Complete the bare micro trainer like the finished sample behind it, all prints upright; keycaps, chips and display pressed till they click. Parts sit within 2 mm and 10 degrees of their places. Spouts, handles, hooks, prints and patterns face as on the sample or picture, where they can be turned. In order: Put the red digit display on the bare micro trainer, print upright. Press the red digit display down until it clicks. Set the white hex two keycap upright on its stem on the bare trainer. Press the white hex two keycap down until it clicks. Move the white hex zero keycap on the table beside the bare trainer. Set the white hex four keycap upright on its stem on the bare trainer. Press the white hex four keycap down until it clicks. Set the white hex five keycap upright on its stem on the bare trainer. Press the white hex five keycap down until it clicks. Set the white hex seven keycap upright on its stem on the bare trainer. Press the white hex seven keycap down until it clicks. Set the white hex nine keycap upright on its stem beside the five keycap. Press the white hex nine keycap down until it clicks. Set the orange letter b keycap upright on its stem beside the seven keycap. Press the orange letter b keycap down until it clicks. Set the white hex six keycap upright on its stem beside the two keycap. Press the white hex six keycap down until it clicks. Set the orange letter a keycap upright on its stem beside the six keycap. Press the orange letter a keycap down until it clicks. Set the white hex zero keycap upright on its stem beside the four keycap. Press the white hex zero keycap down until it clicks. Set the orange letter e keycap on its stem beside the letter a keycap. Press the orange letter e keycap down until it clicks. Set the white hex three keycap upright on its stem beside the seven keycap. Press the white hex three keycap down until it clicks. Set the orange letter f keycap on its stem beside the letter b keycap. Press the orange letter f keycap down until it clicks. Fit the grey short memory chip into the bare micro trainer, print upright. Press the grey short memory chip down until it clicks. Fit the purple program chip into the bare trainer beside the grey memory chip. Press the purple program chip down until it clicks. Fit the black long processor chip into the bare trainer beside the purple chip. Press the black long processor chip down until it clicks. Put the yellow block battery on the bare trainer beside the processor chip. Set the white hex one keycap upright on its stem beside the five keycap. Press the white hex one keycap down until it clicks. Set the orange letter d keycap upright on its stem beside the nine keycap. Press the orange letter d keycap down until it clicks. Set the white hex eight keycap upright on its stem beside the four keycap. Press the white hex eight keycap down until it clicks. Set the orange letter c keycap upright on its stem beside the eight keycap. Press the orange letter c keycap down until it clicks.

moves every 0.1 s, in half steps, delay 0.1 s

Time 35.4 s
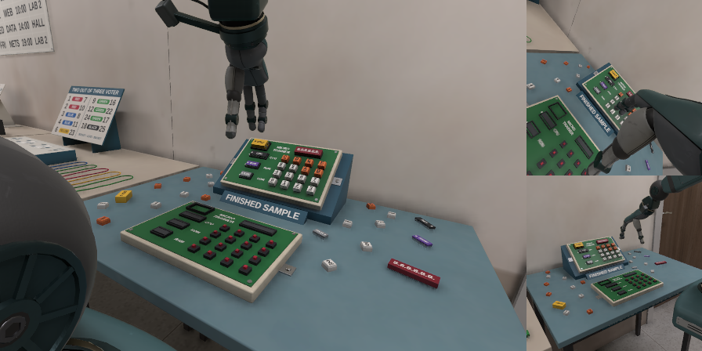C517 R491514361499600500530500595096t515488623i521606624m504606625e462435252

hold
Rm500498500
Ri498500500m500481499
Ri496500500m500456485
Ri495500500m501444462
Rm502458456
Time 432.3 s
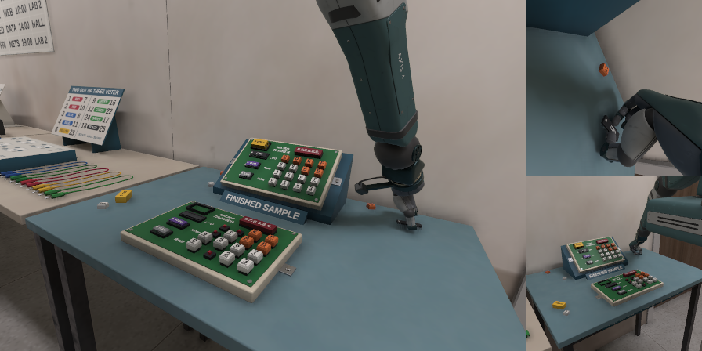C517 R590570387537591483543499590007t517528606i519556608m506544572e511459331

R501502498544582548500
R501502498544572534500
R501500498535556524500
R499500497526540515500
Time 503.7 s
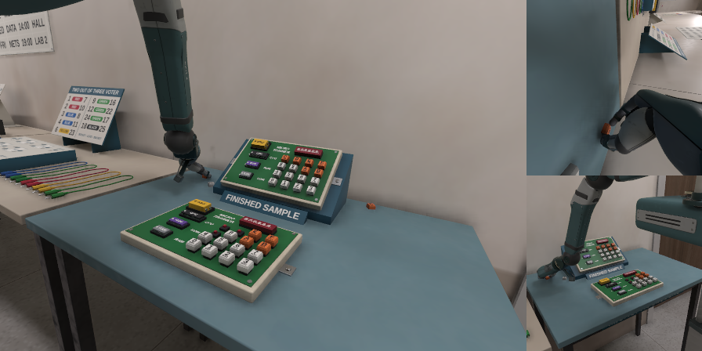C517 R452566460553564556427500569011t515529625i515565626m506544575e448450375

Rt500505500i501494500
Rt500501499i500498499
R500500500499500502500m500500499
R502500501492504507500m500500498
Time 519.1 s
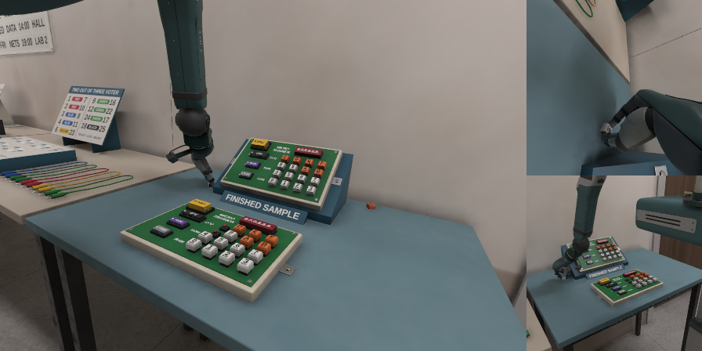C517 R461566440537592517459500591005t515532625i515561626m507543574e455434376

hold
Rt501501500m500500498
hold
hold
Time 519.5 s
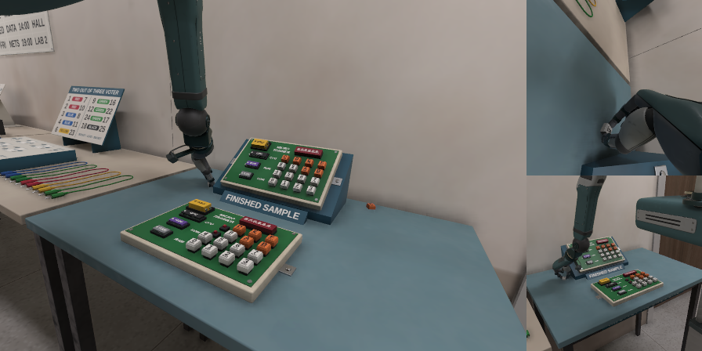C517 R461566440537592517459500591006t515532624i515561625m507543573e455434376

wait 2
R496500498
R491500496500498500500
R482500491500496500500
R471500486500494500500
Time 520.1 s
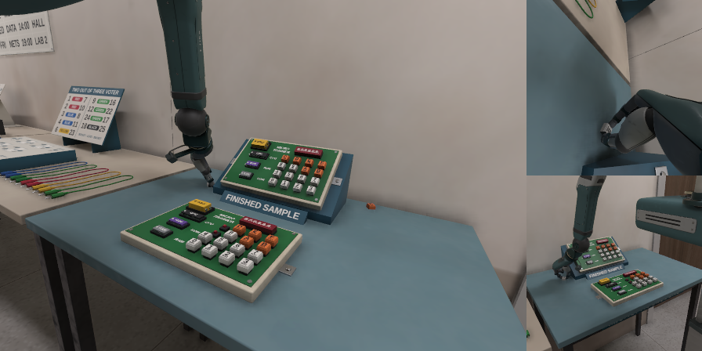C517 R460566440536592517458500591006t515531624i516561625m507543572e455433376

R464500483500492500500
R460500481500492500500
R466500484500494500500
R475500488500496500500
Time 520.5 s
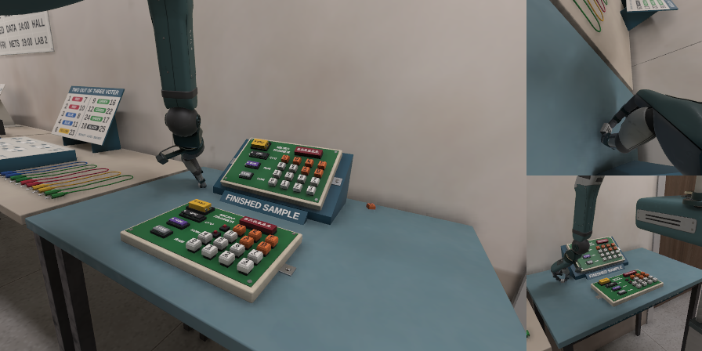C517 R454566436536591519454500589006t515531624i516561625m507543572e451432376

R485500495502492496500
R491502496505488489500
R495504496514478480500
R496506494522468468500
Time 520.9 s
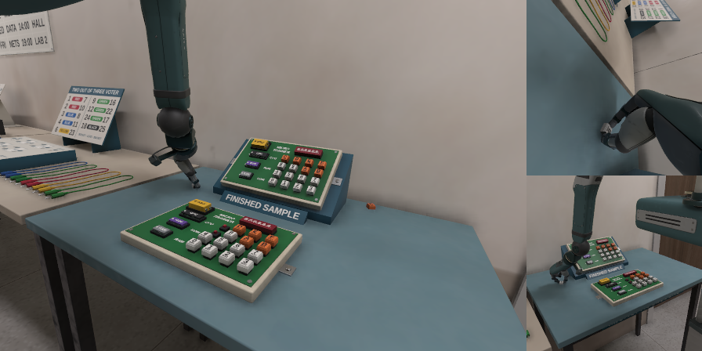C517 R450566435537590522449500586006t515531624i516561625m507543572e449432376

R497506492524468467500
R497504492522476473500
R498502495515486483500
hold
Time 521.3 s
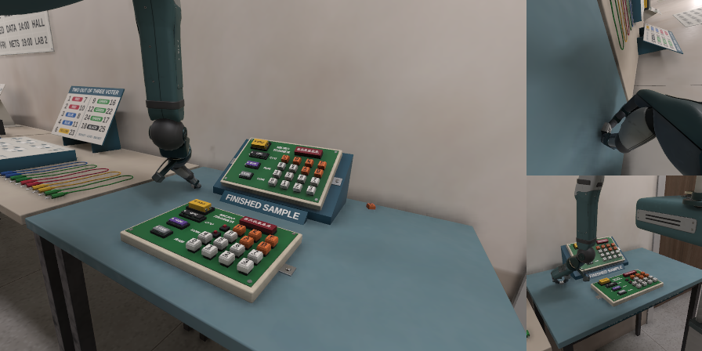C517 R450566434548576544433500574006t515531624i515561625m507543572e447437376

hold
R500500500500500500500
hold
R501500503496502503500t500501500i500499500
R501500503491508509500t501500500i500499500
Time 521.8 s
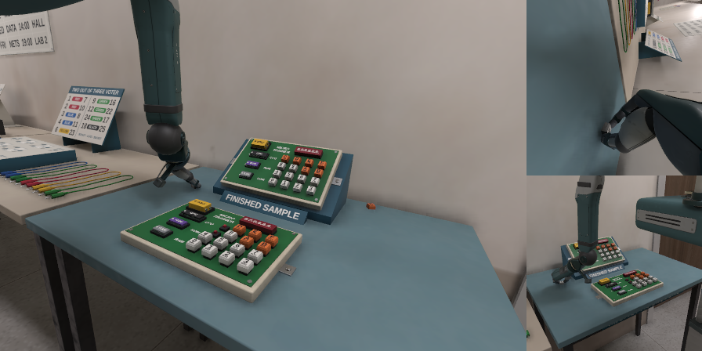C517 R450566434549573547430500572006t515531624i515561625m507543572e447438376

R502496505484516519500t500498500i500502500
R504494506477528529500t500495500i500505500
R507494508473542543500t500492500i500509500m500500501
R509494509470560554500t500494500
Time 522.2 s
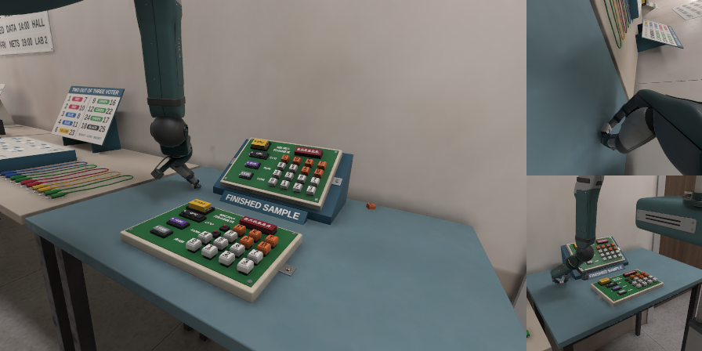C517 R450566435544583534439500579009t515529625i516562625m507543572e448434376

R509496509472574562500
R512496508481584567500m500500501
R513498502492590567500
R512500497503592568500
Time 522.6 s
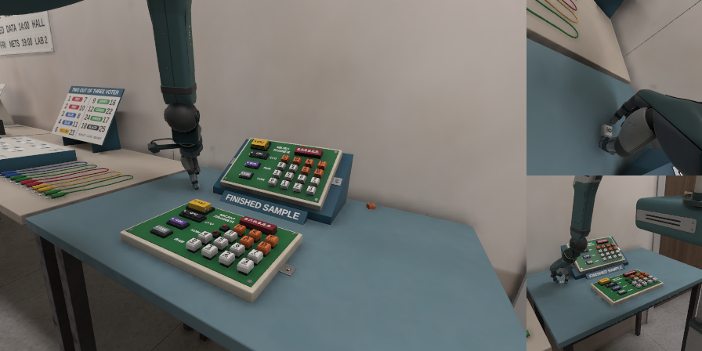C517 R450566435514599503484499599018t515524624i516570625m507543573e451431376

R512502493513588566500
R511504490523582564500
R510504489528568558500
R507506490530554548500
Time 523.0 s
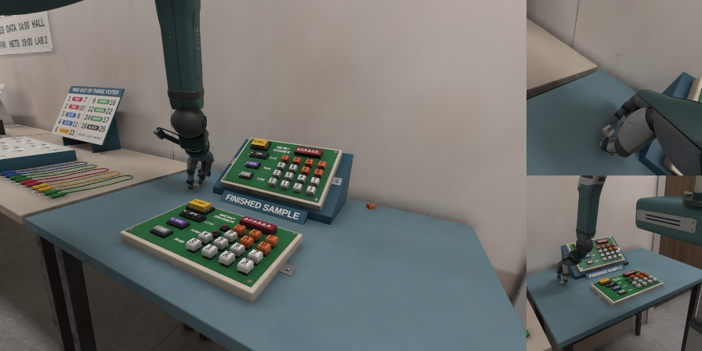C517 R451566435471595515545499589018t515524624i516570625m507543574e455433376

R505506494527536535500
R504504495522524524500
R502502496515514514500
R501502498
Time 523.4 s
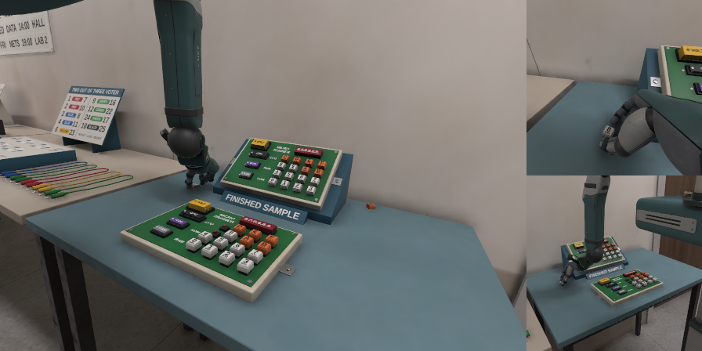C517 R452566434456579542569500573018t515524624i516570625m507543574e456440376

hold
hold
hold
Rt500506500i500496500
hold
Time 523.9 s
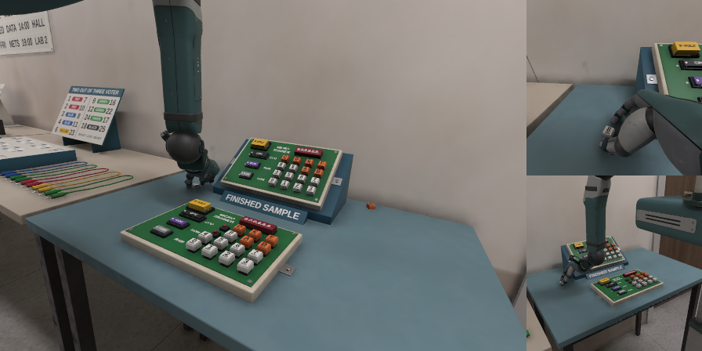C517 R452567434454577546570500571018t515524624i516570625m507543574e456441376

R501500498i500496500
Rt500505500i500496500
Ri500496500
Rt500504500i500495500
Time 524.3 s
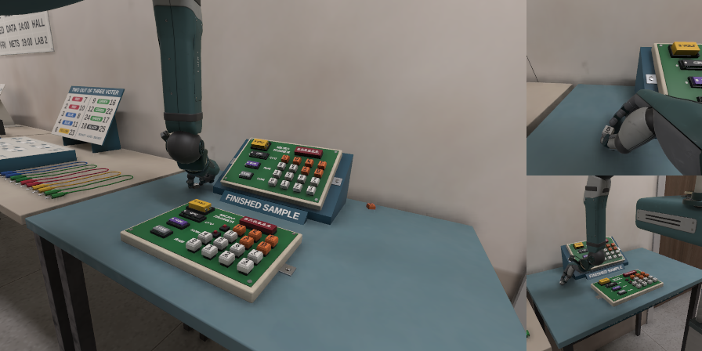C517 R452567434455577545570500571009t516530625i516565625m507543574e456441376

Rt499505500i500495500
R500500500498500499500t499505500i500497500
R499500502494496495500t500501499i500499499
R498500504488488488500m500500499
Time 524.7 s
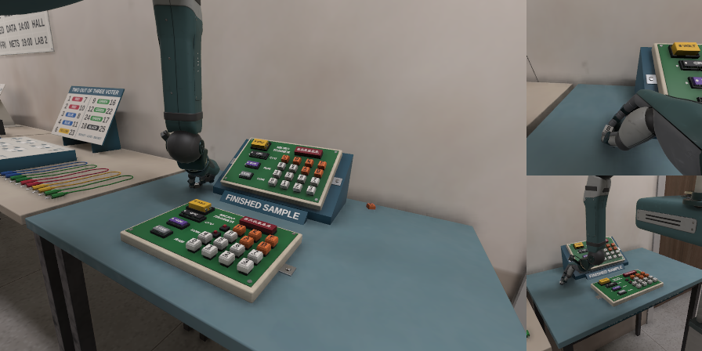C517 R452567434455577545570500571005t516533625i515562626m507543574e456441376

R497498505479476474500t499500499
R497496507472462462500i500499500
R496496509470446452500
R493496510470434446500
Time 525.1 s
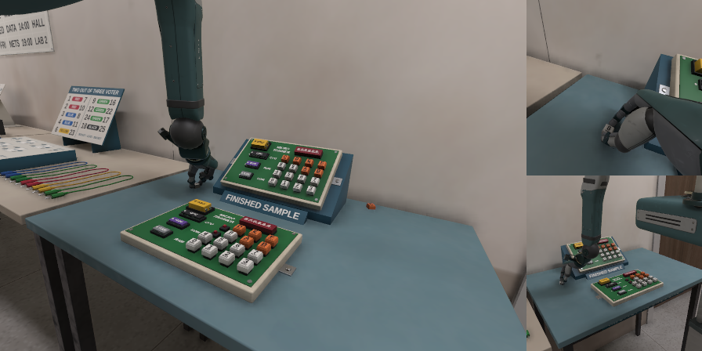C517 R452567434465591523554499584006t517532624i515562625m507543573e456436376

R492498507478434449500
R493498505486442456500
R494498504493456468500
R495500502496472480500
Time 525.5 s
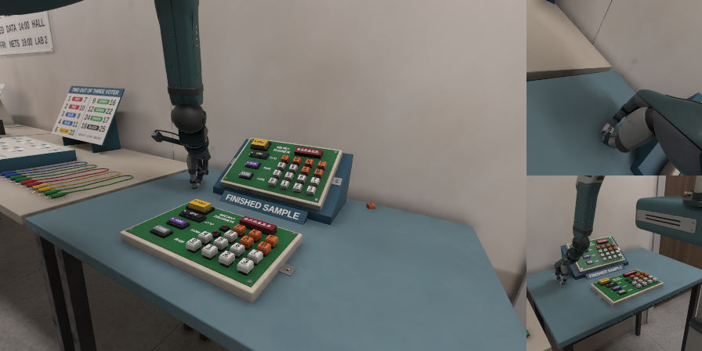C517 R451566435493600501514500599006t515532624i515562625m507543573e454431376

R497500501500486491500m500500499
hold
hold
R500500500500500500500
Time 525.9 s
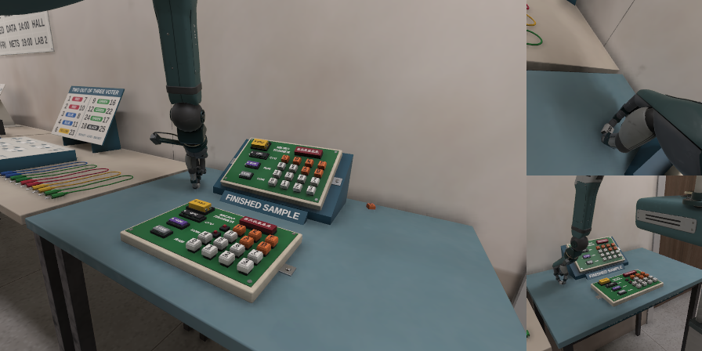C517 R451566435499600500505500600006t515532624i515562625m507543572e453431376

Rt500501500i500499500
Rt500499500i500501500
Rt500497500i500504500
Rt500497500
Rt500497500i500502500
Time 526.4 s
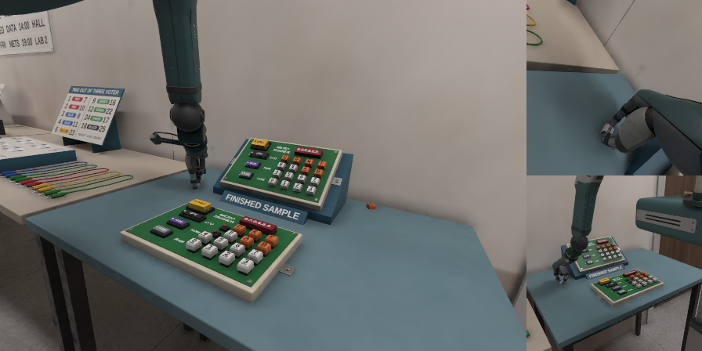C517 R451566435499600500504500600008t515531624i516563625m507543572e453431376

Rm500500501
Rm500500502
hold
R502496501499504502500
R501494503500506504500
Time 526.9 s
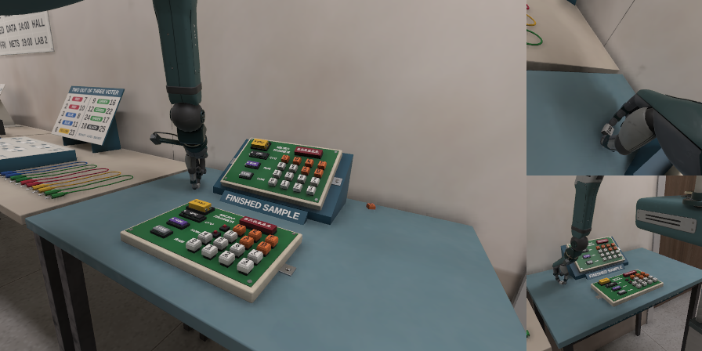C517 R451566435499600500505500600011t515528624i516566625m507543574e453431376

R501494503
hold
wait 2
Rt500505500i500495500
R502500501
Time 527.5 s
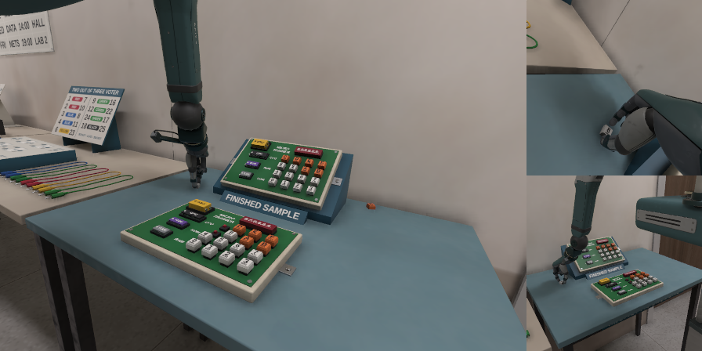C517 R451565435498600500507500600011t515528624i516566625m507543574e453430376

Rt500505500i500495500
Rt500505500i500494500
Rt500501500i500498500
Ri500499499m499500499
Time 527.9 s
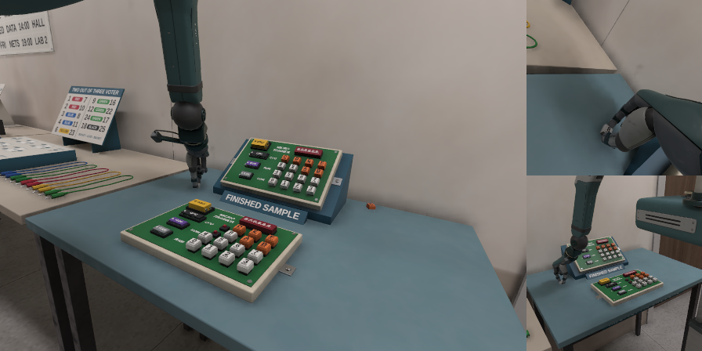C517 R451565436498600500507500600004t515533625i515561626m507543574e453430376

hold
hold
Rm500500499
R500498500
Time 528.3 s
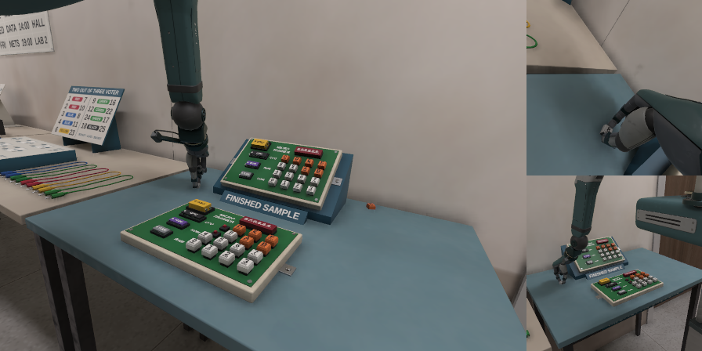C517 R451565436498600500507500600005t515532625i516560625m506544573e453430376

R500496500
R501490498
R504470491500502500500
R509448477
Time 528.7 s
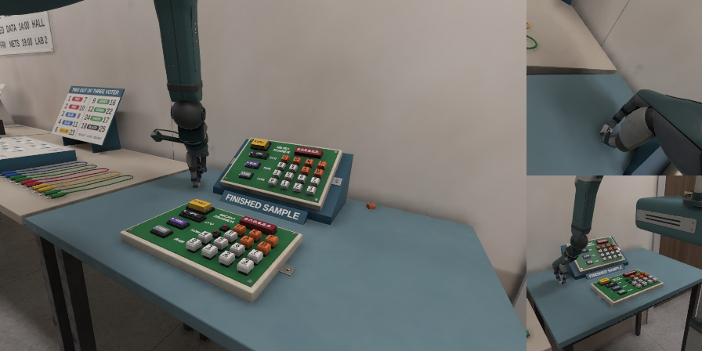C517 R451565436498600500507500600005t515532625i516560625m506544573e453429375

R519438447500504500500
R530442415500508500500
R541464387500512500500
R545486369500514500500
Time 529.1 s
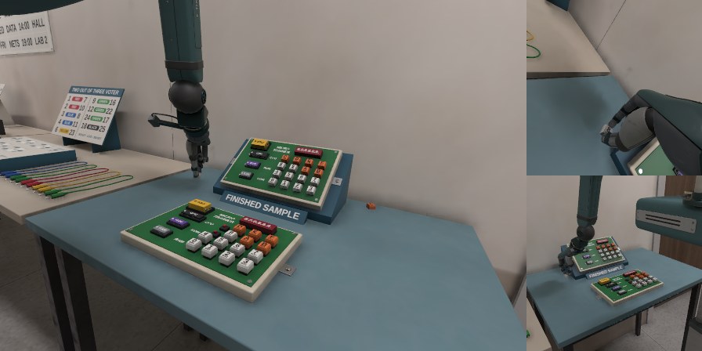C517 R455553426497600501510500599005t515532625i516560625m506544573e456416373

R549500361497516501500
R549502361497518501500
R550502362498520499500
R551502360500522500500
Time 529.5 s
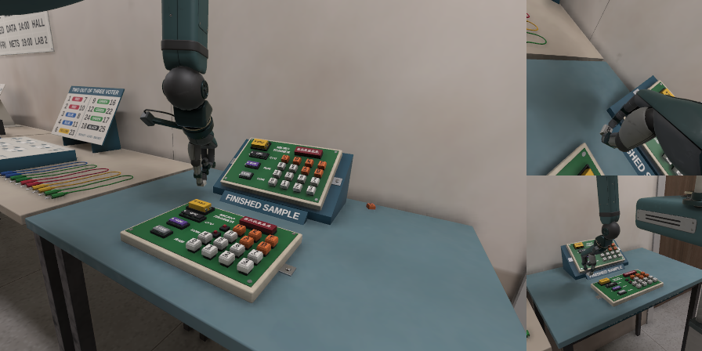C517 R464552399497600501521500598005t515532625i516560625m506544573e464411370

R551500360498524499500
R550500364498528499500
R544502379498528499500
R538504398500526500500
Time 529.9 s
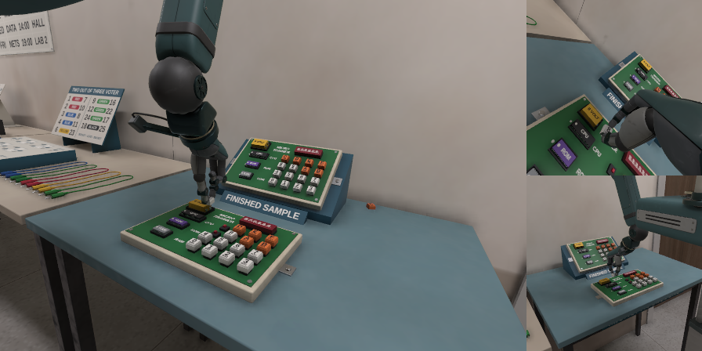C517 R474551371497600501537500593005t515532625i516560625m506544573e477415368

R525514434500518500500
R515524465498510499500
R508520488
hold
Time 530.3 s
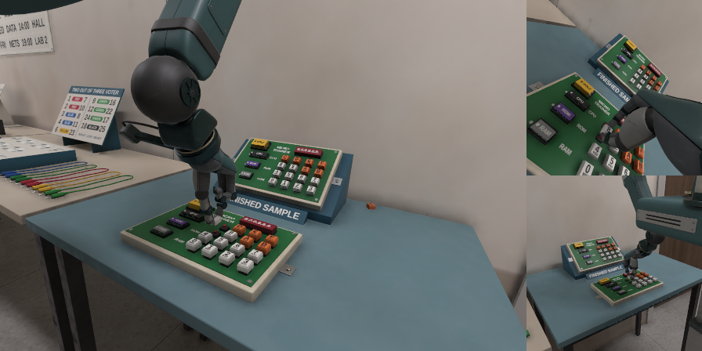C517 R479554356497600502550500587005t515532625i516560625m506544573e488423365

hold
R500500500
hold
hold
R500504500
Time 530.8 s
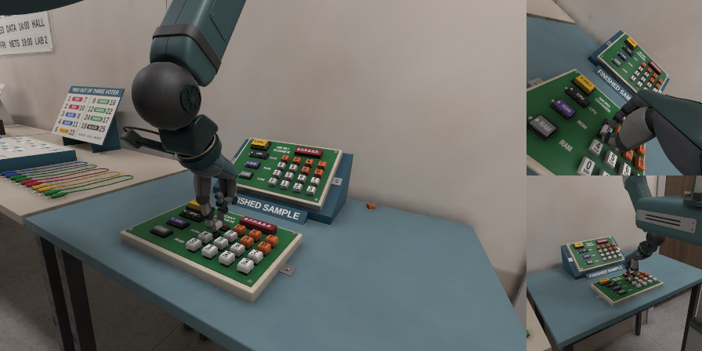C517 R479555356497600501550500587005t515532625i516560625m506544573e489424365

R500508500
R500512500
R500514500
hold
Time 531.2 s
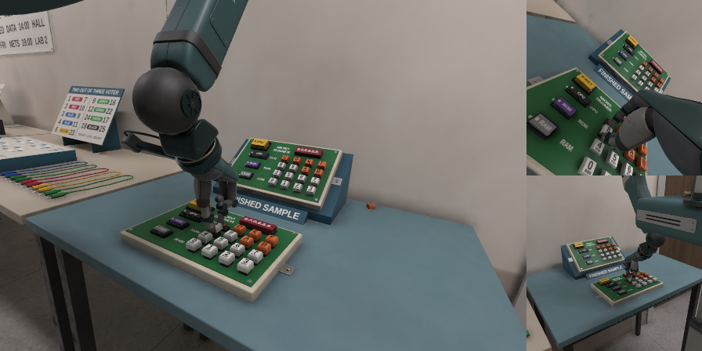C517 R479557356498600501550500587005t515532625i516560625m506544573e489426365

hold
hold
hold
Ri500499500
Rt500498500i500502500
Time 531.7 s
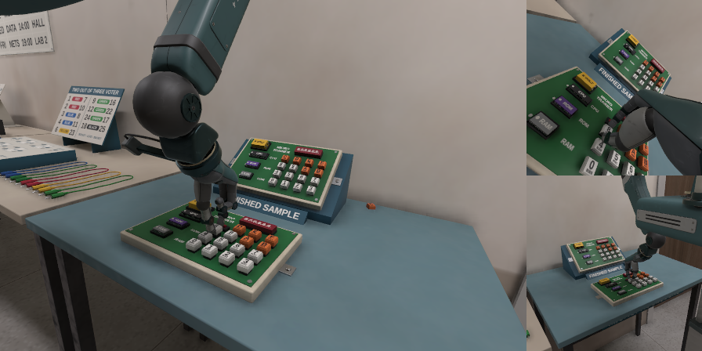C517 R479558356497600501550500587004t515533625i515561625m506544573e489427365

Rt500495500i500505500
Rt500488500i500511500
Rt500486500i499510500m500500501
Rt500484500
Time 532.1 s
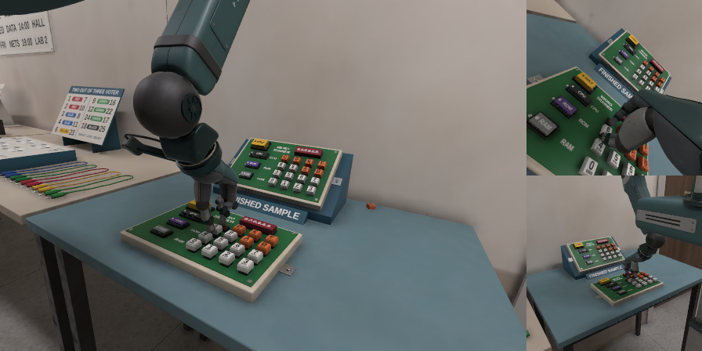C517 R479558356498600501550500587010t515531624i516568625m506544573e489427365

R498502499500500500500t500484501i500502500
R497502496t500484501
Rt500484501
Rt501483502
R497500496t500482502
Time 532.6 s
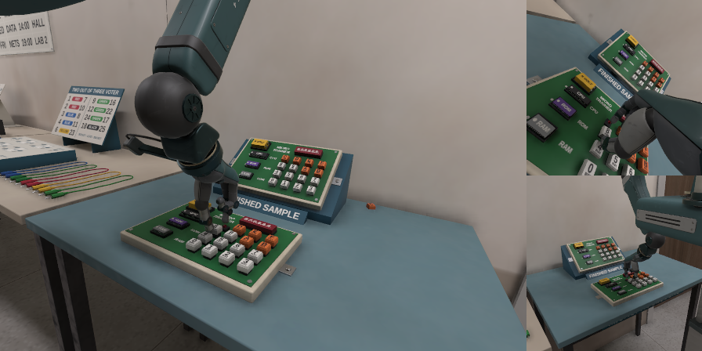C517 R480558357498600502550500587016t515527622i515572625m506544574e489427365

R497496496
R497492496t501482502
R496482494500506504500t500485502
R493472488498514513500t500504501
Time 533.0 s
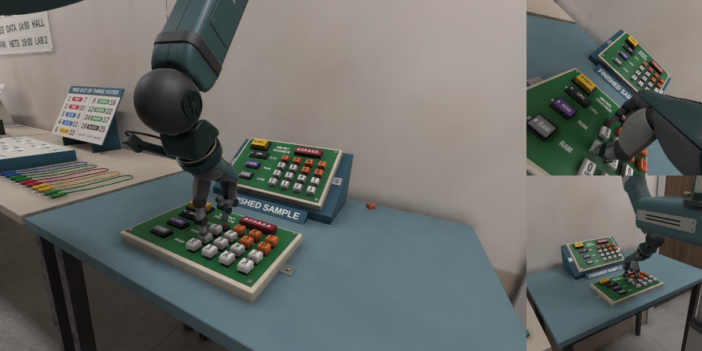C517 R479556356497600501550500587033t515511624i516572625m506544574e489426365

R486474478496522518500t500511500
R484486473496526522500t500512499
R486496478496522518500
Rt500504500
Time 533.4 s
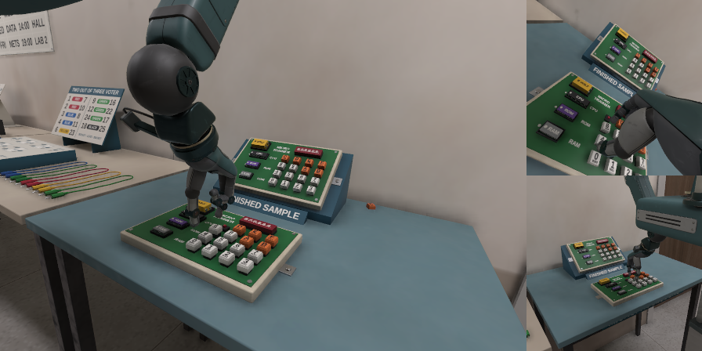C517 R476552352485599500562509578024t515519625i516572625m506544574e489420364

hold
hold
hold
hold
R497508501
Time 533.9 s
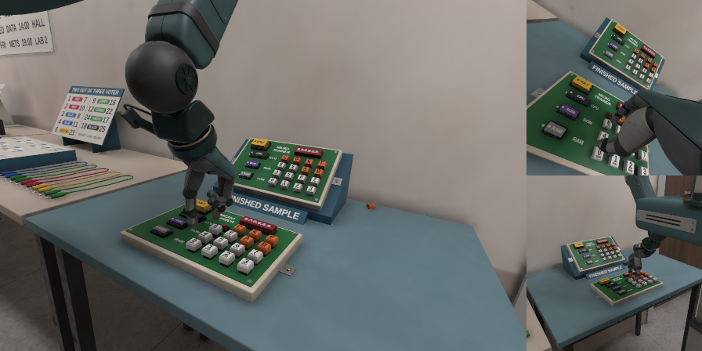C517 R476552351483598500564511576021t516522625i516572625m506544574e489420364

R497516501
R497518501
R500514500
R500518500
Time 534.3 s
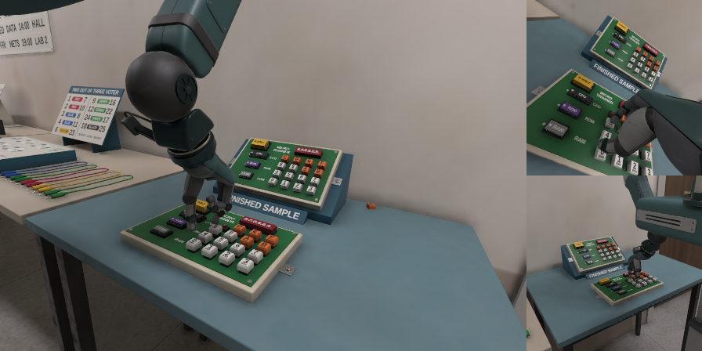C517 R475555351482598500564511576021t516522625i516572625m506544574e489423365

R500522500
R498524499
R497528496
Ri499503502
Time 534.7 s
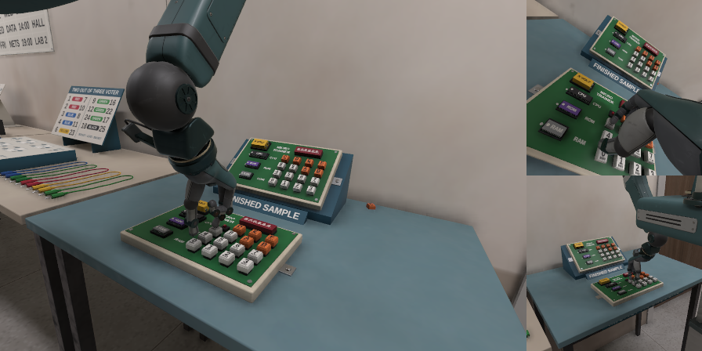C517 R476557352484599502564509576019t516522625i516569624m506544574e489426365

R494524495i499505502
Ri498506503
Ri498507503
R494524495i498508503
Ri498509502
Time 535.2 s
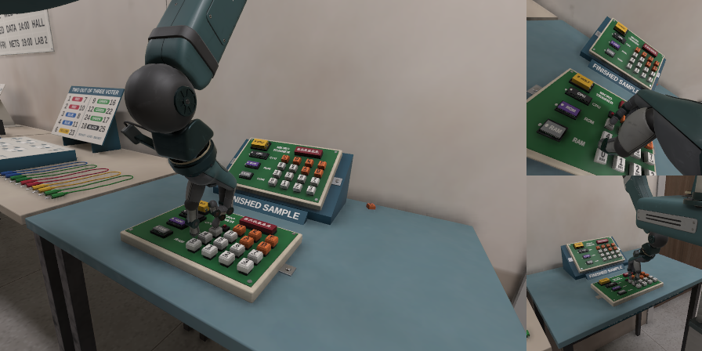C517 R476557352484599503564508577019t516522625i516567625m506544574e490426365

R494522495t500503499i499505501
R494510495i499502501
R495494496m500500499
R495482496
R501474498i500499500
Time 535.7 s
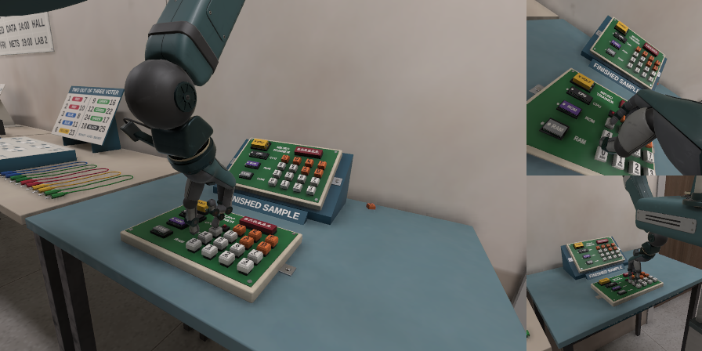C517 R475556351483599501564510576017t516525624i515570626m506544573e489425365

R523480509502510501500t499501500m500500499
R551492518504522502500t499499501i500498500m500500501
R585500527507534503500m500500501
R607500531510540503500t500500501i500498499
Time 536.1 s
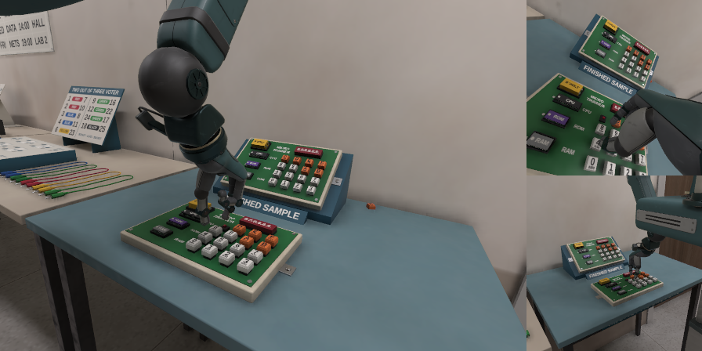C517 R480553353483598503569510572016t515525624i515569626m506544573e492420362

R624500537513542502500t500501500i500500499m500500501
R632500539515542501500
R636500541515538501500i500501501
R637500539515536501500
